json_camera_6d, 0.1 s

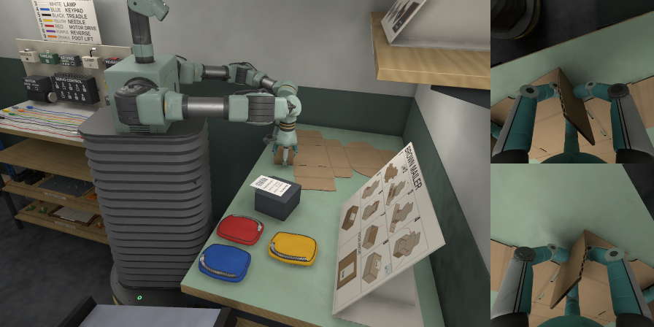R 160 -5 1297, -1 87 50, 10 -49 86, 2, tips 0 -11 132, 7 4 133, -7 4 133. L 178 -101 1466, -1 87 49, 10 -48 87, 1, tips 0 10 132, 6 -5 133, -5 -5 133. Base. Camera 645, 1 -87 -49
{"right": {"position": [0.160, -0.005, 1.297], "rotation": [-0.995, -0.057, 0.085, 0.102, -0.492, 0.864], "gripper": 0.002, "thumb": [0.000, -0.011, 0.132], "index": [0.007, 0.004, 0.133], "middle": [-0.007, 0.004, 0.133]}, "left": {"position": [0.178, -0.101, 1.466], "rotation": [-0.995, -0.060, 0.084, 0.103, -0.485, 0.869], "gripper": 0.001, "thumb": [0.000, 0.010, 0.132], "index": [0.006, -0.005, 0.133], "middle": [-0.005, -0.005, 0.133]}, "base": [0.000, 0.000, 0.000]}

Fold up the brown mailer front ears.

{"right": {"position": [0.153, 0.006, 1.279], "rotation": [-0.995, -0.059, 0.085, 0.103, -0.489, 0.866], "gripper": 0.000, "thumb": [0.000, -0.007, 0.129], "index": [-0.003, -0.001, 0.126], "middle": [0.003, -0.001, 0.126]}, "left": {"position": [0.171, -0.092, 1.451], "rotation": [-0.996, -0.052, 0.078, 0.094, -0.490, 0.867], "gripper": 0.000, "thumb": [0.000, 0.004, 0.128], "index": [-0.001, 0.001, 0.125], "middle": [0.004, 0.002, 0.125]}, "base": [0.000, 0.000, 0.000]}
